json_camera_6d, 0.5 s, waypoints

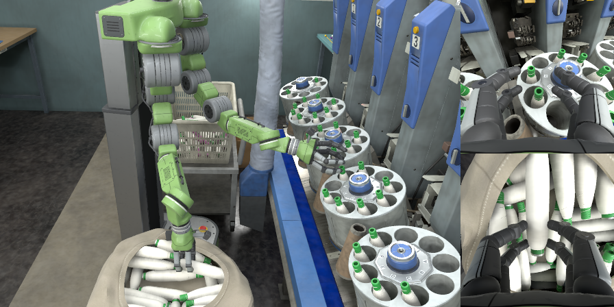R -144 362 1244, 5 87 50, -5 50 -87, 29, tips 19 -22 146, 18 23 146, -18 21 146, -18 -21 146. L 377 21 1285, 94 27 -20, -32 57 -76, 54, tips 19 35 146, 18 -35 147, -18 -35 147, -18 35 146. Base. Camera 1566, 3 -86 -50
{"right": {"position": [-0.144, 0.362, 1.244], "rotation": [0.998, -0.017, -0.066, -0.049, 0.497, -0.866], "gripper": 0.029, "thumb": [0.019, -0.022, 0.146], "index": [0.018, 0.023, 0.146], "middle": [-0.018, 0.021, 0.146], "ring": [-0.018, -0.021, 0.146]}, "left": {"position": [0.377, 0.021, 1.285], "rotation": [0.093, -0.778, -0.621, -0.320, 0.568, -0.759], "gripper": 0.054, "thumb": [0.019, 0.035, 0.146], "index": [0.018, -0.035, 0.147], "middle": [-0.018, -0.035, 0.147], "ring": [-0.018, 0.035, 0.146]}, "base": [0.000, 0.000, 0.000]}

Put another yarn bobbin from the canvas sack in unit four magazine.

{"right": {"position": [-0.190, 0.296, 1.209], "rotation": [0.994, 0.108, 0.011, -0.046, 0.508, -0.860], "gripper": 0.014, "thumb": [0.019, -0.002, 0.139], "index": [0.018, -0.003, 0.136], "middle": [-0.018, -0.005, 0.135], "ring": [-0.018, 0.004, 0.136]}, "left": {"position": [0.329, -0.007, 1.274], "rotation": [0.156, -0.850, -0.502, -0.391, 0.414, -0.822], "gripper": 0.054, "thumb": [0.019, 0.035, 0.147], "index": [0.018, -0.035, 0.147], "middle": [-0.018, -0.034, 0.147], "ring": [-0.018, 0.034, 0.146]}, "base": [0.000, 0.000, 0.000]}
